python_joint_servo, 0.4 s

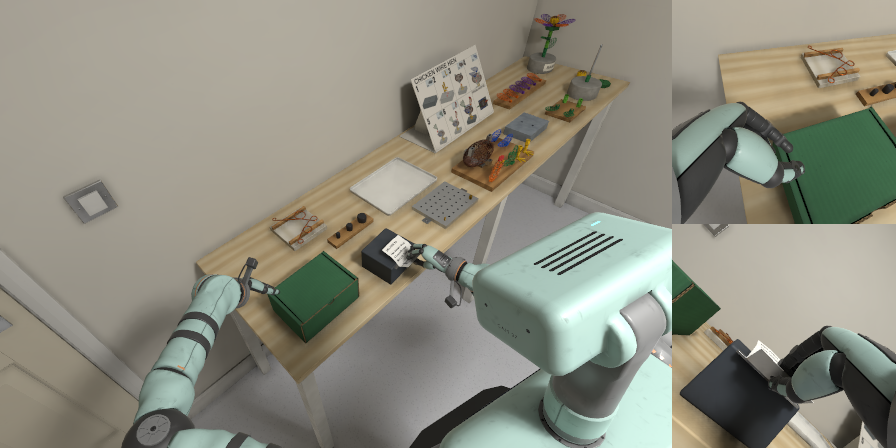R joints 33 56 -47 117 -22 -44 100, 551 -157 883, 70 25 -67, 63 22 75, 0, tips 13 36 103, 17 45 105, 3 45 105. L joints 87 73 -83 87 123 -47 75, 604 222 950, -13 -72 -68, -88 -23 42, 6, tips 13 -26 104, 13 -52 105, 5 -37 63. Torso joints 212. Base. Camera 36 284 1698, 65 -28 -71, -47 -88 -8
right.servo_j([0.568, 0.972, -0.823, 2.038, -0.381, -0.762, 1.753])
right.gripper.move(0.000)
right.move_thumb(0.013, 0.036, 0.103)
right.move_index(0.017, 0.045, 0.105)
right.move_middle(0.003, 0.045, 0.105)
left.servo_j([1.512, 1.269, -1.455, 1.523, 2.145, -0.828, 1.302])
left.gripper.move(0.006)
left.move_thumb(0.013, -0.026, 0.104)
left.move_index(0.013, -0.052, 0.105)
left.move_middle(0.005, -0.037, 0.063)
torso.move(0.212)
base.move(0.000, 0.000, 0.000)

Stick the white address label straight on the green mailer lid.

right.servo_j([0.582, 0.996, -0.816, 2.077, -0.322, -0.790, 1.732])
right.move_thumb(0.015, 0.046, 0.099)
right.move_index(0.016, 0.037, 0.101)
right.move_middle(0.003, 0.040, 0.102)
left.servo_j([1.512, 1.270, -1.456, 1.526, 2.144, -0.827, 1.303])
left.move_index(0.013, -0.053, 0.105)
